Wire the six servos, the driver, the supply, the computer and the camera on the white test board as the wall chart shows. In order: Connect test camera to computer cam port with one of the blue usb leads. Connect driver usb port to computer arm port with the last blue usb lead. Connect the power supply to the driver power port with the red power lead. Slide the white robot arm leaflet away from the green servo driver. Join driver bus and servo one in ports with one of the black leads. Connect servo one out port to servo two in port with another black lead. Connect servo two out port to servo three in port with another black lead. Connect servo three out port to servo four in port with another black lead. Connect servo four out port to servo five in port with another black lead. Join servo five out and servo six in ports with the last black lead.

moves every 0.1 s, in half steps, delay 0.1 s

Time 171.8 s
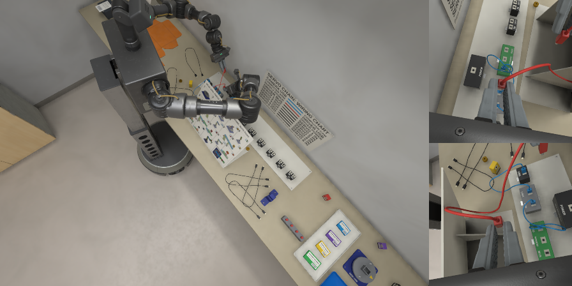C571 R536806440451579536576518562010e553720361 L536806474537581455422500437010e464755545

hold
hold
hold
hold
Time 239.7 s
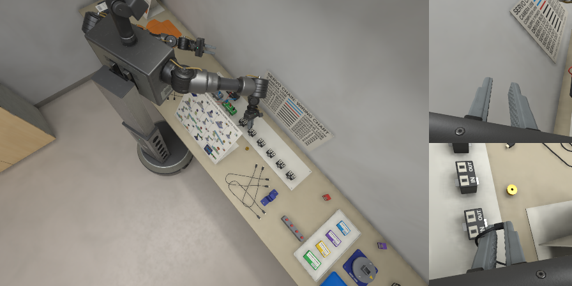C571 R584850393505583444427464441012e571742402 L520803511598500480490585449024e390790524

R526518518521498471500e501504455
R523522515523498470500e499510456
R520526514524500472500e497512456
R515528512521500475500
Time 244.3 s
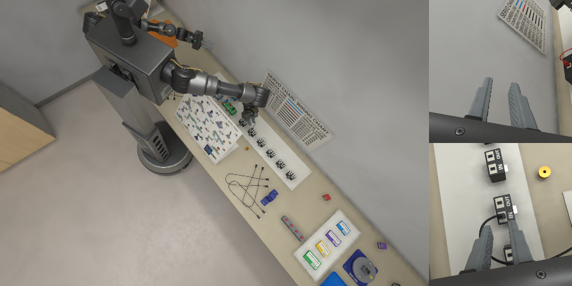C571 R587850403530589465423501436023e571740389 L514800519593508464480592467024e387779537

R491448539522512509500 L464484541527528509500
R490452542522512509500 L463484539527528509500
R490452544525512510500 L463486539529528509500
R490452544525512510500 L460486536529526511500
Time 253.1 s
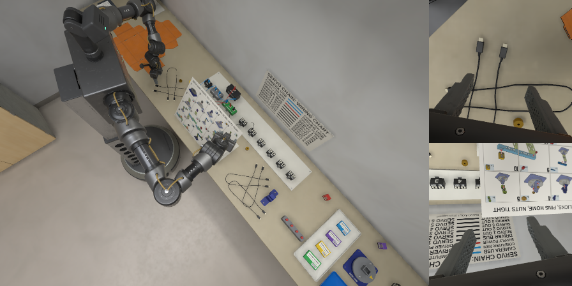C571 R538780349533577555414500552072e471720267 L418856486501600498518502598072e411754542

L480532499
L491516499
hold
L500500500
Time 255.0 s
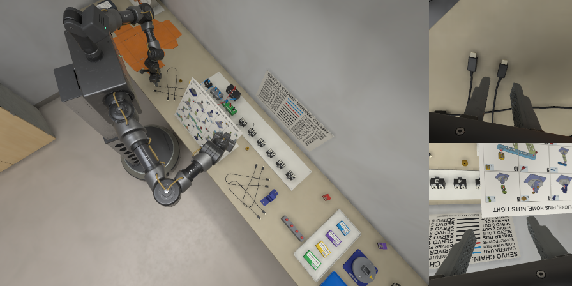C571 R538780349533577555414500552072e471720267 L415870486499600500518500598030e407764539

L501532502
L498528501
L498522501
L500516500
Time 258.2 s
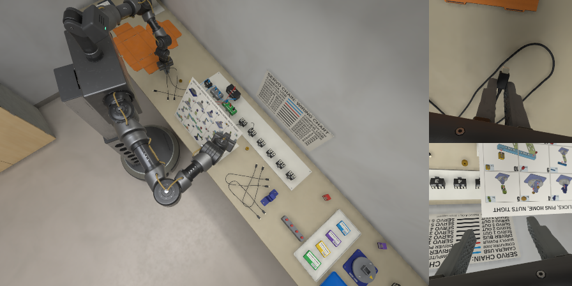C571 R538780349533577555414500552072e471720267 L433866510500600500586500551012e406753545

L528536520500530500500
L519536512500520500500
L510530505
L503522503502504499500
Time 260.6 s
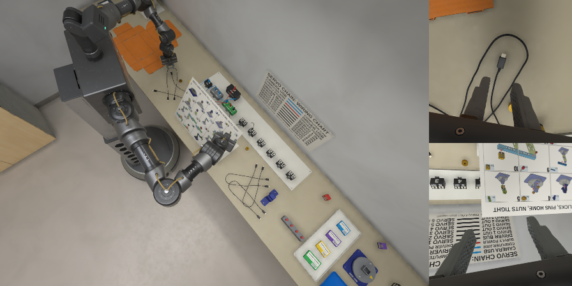C571 R538779349533577555414500552072e471720267 L439859514500600500595500531030e409746546

hold
hold
R489500521506502504500 L504498494
R478502546512506510500 L509494488500502500500
R465504574518510519500 L515490482500504500500
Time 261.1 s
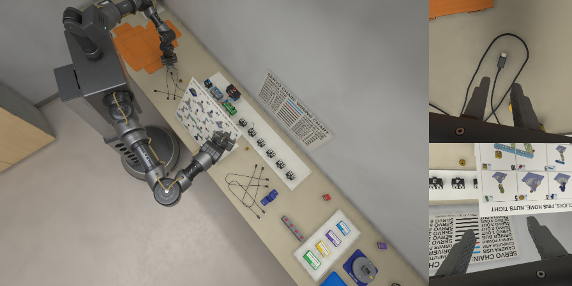C571 R537779352532576557415497552072e472720268 L440859513500600500595500531030e409746546

R460502589523512523500 L518490481500506500500
R453502600526514525500 L522488477500506500500
R453502598526514525500 L520488478500506500500
R453502598527514527500 L519488476500506500500
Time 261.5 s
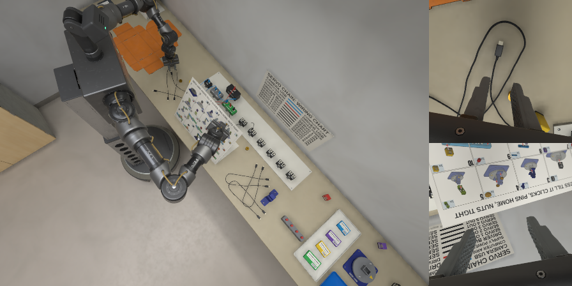C571 R528780370526571565422475558072e477722271 L443857509500600500596500527030e413746544

R454500597527514527500 L519488476500506500500
R453502600527514527500 L521488475500506500500
R453502600526514525500e541518538 L519486476500504500500
R454502597526514525500 L519486476500504500500
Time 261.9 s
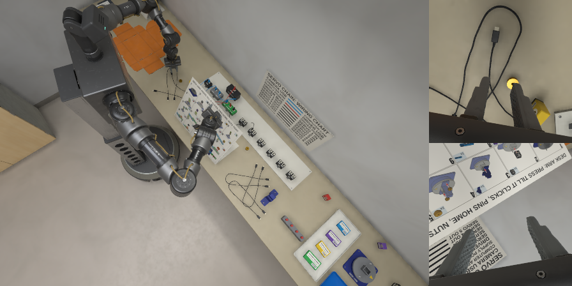C571 R519781390520563575435451558072e485725278 L447854504500600500597500523030e418745541

R456498597526514525500 L519486476500506500540
R453500598526514525500 L519486476500506500540
R454500597526514525500 L519488476500506500540
R454500597526514525500 L517486477501506502530e530488478
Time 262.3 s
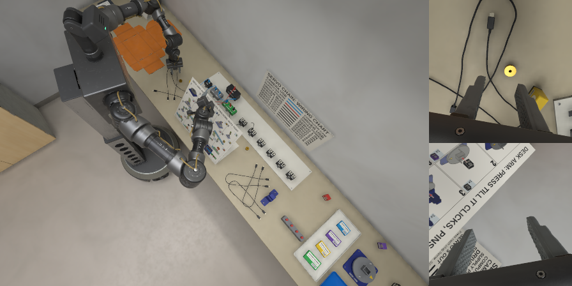C571 R510781410518552583451431554072e493731288 L451851499500600500598500519050e422744539

R456500597526514525500 L517486477
R456500597526514525500 L519486476500504500500
R456500597526514525500e525568580 L518486474499506498500
R456498597526514525500e516574586 L516484475500506500500
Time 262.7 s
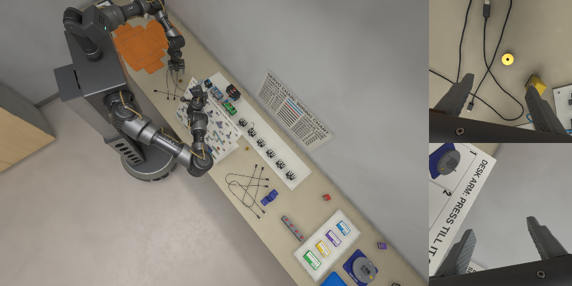C571 R501781430518540590470415544072e500743302 L455849494500600501599500516073e427742535

R458500596526514525500e506582587 L515484477500506500500
R456500597526514525500e493594592 L517486477500504500500
R458500596526514525500e482598596 L518486474500504500500
R456500597528514524500e468600601 L518484474500506500500
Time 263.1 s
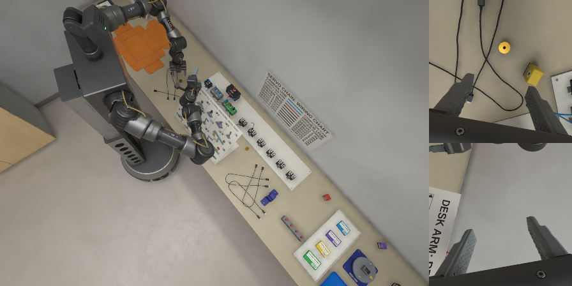C571 R492781449521527594490405530072e502759320 L458846490500600500599500512073e431740532

R459500593525516523500 L517484477
R465500579522514520500 L512486481500504500500
R473500561518510515500 L509490484
R484500533512506509500 L505494490500502500500
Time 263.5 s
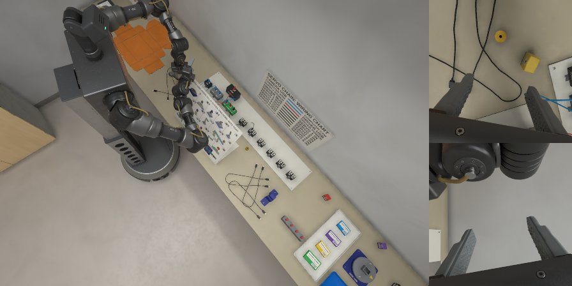C571 R484781467527515595508401514072e495777340 L462843485500600501600500509073e435739528

R493498511
hold
hold
hold
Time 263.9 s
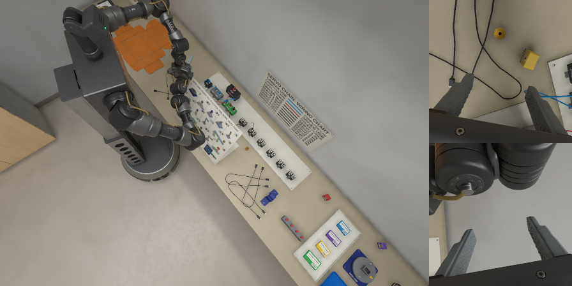C571 R483781469528513595510401510072e491783345 L462842484500600501600500508073e436738527

hold
hold
L499500503
hold
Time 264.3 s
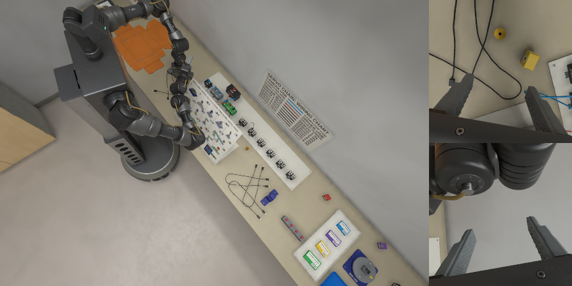C571 R483781470528513595510401510072e491783345 L462842484500600501600500508073e436738527

hold
hold
R502500499 B496500501
B484500501
L499498498 B469500500
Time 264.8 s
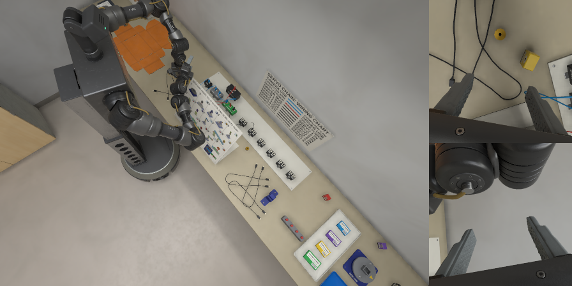C571 R483781470528513595510401510072e491782345 L462842485500600500600500508073e436738527

L494496496499500498500 B462500500
L489494493 B467500501
B481500501
hold
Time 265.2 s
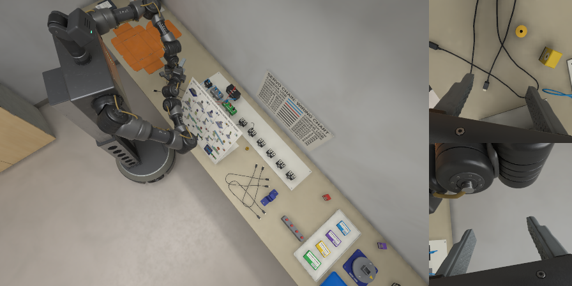C571 R470780463528512595510401510072e479782339 L449842479501600500600499509073e424738522

hold
hold
hold
L490492495
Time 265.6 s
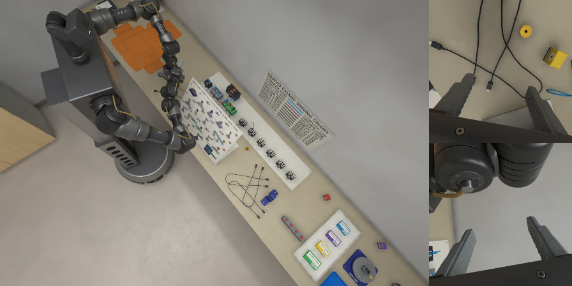C571 R471782464528513595511401510072e477782339 L449843479500600500600500509073e422738522

hold
hold
hold
hold
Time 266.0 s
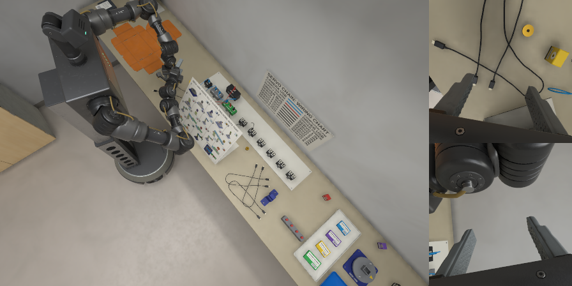C571 R468780463528513595510401510072e477782339 L447842478501600500600499509073e422738522

L500500500
L491502503
L476512517
L459528534499502498500
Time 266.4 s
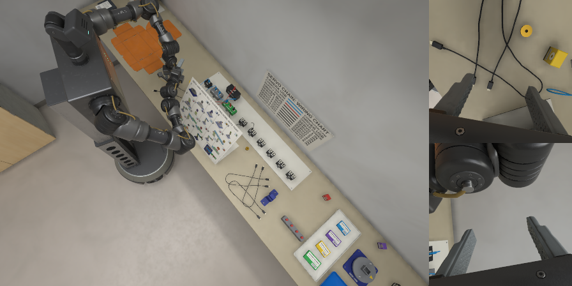C571 R469781463528513595510401510072e477782339 L448842479500600500600500509073e422738522

L442546545
L433558526499502498500
L447558477
L469552426
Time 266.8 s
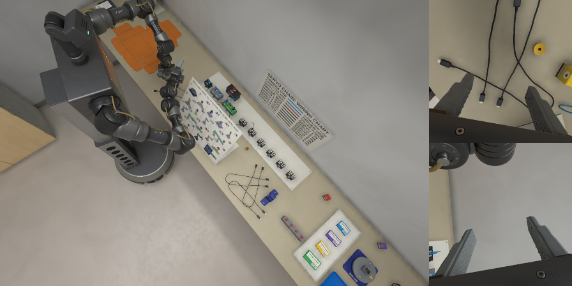C571 R470781464528513595510401510072e477782339 L438851486501600500600499508073e413744528

L492540396
L506530394501500502500
L509522407501498502500
L506518430501498502500
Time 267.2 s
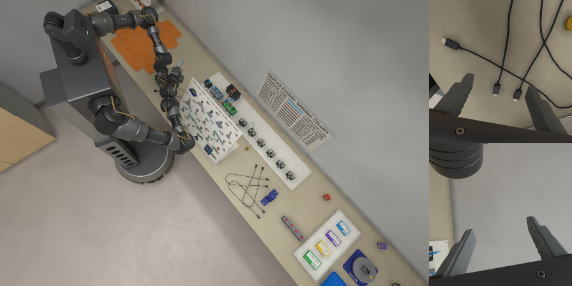C571 R469781463528513595510401510072e477782339 L434859468501600500600499507073e419755517

L503512450
L503508467
L502502482
hold
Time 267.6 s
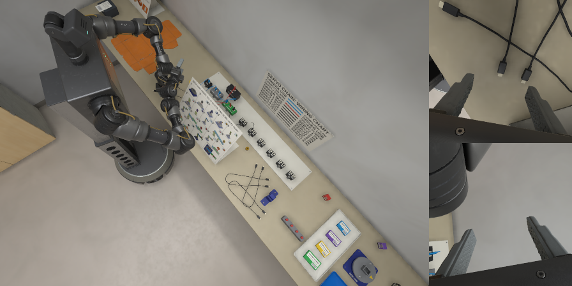C571 R469781464528513595510401510072e477782339 L435862457500600500600500508073e425759507

L500500500
hold
L499500503500500500460
L498508501500500500460
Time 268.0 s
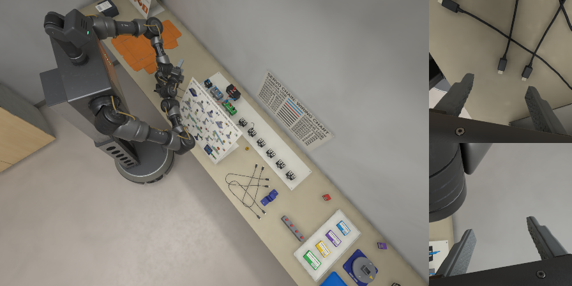C571 R469781463528513595510401510072e477782339 L436862456500600500600500508073e425759506

L500516500500500500460
L501526502
L501530502500500500473
L501534502500502500500
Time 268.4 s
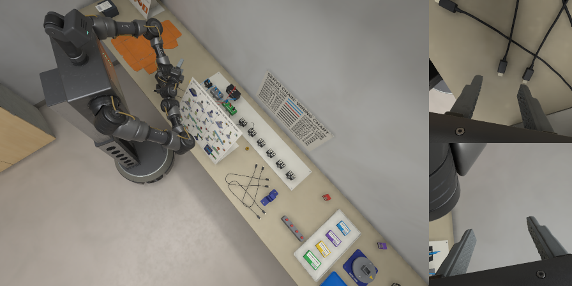C571 R469781463528513595510401510072e477782339 L436865456500600500600500508043e424761506

L500536500
L500534500
L500532500
L500528500
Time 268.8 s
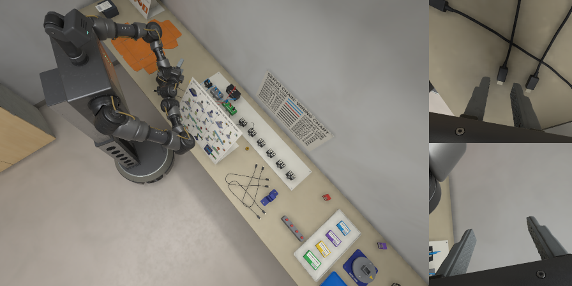C571 R469781463528513595510401510072e477782339 L436873456500600500600500507030e423766504

L500524500
L500516500
L498512501
L500506500
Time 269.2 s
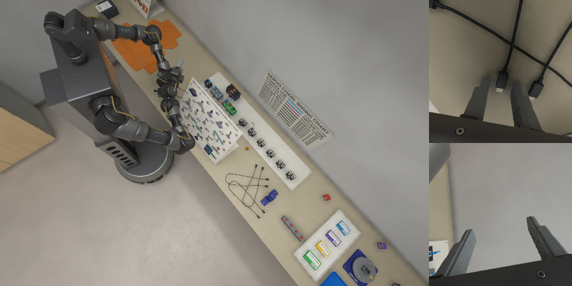C571 R469781463528513595510401510072e477782339 L436878456500600500600500507030e422769502

hold
hold
L500502500500500500470
hold
hold
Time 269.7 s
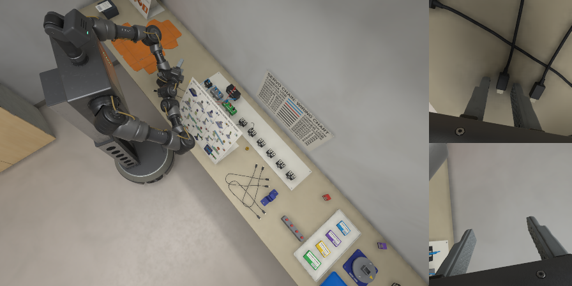C571 R469781463528513595510401510072e477782339 L436878456500600500600500507030e422769502

hold
hold
hold
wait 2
L501478502496498501500
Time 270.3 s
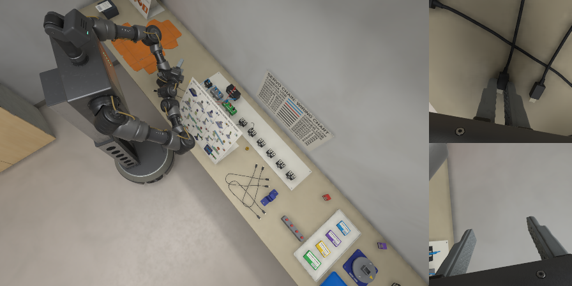C571 R469781463528513595510401510072e477782339 L436878456500600500600500507012e422769502

L501452504492494503500
L505432507485486505500
L503430509477478508500
L504436511474474510500
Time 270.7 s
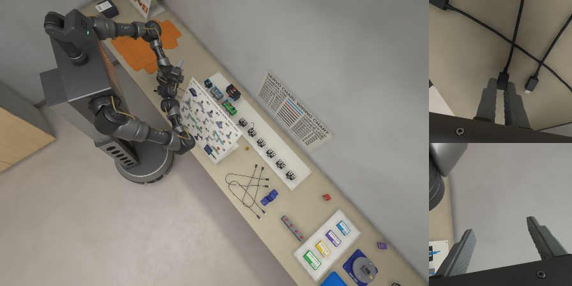C571 R469781463528513595510401510072e477782339 L436870457499600495599502512012e421764508

L505442513474472511500
L507448512474474511500
L509448512472474512500e466470553
L506450511472474512500e465474549
